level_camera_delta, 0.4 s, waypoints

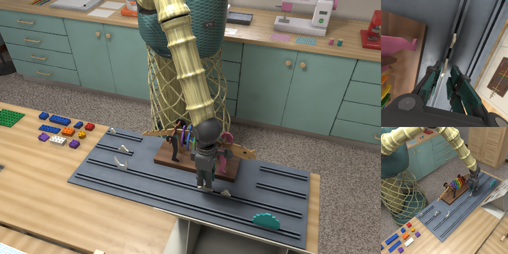R 48 858 708, 1 100 -1, -32 0 -95, 22. Base. Camera 935, 0 66 75, 100 1 0

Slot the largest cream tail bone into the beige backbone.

R499535500500500501500 B500500500
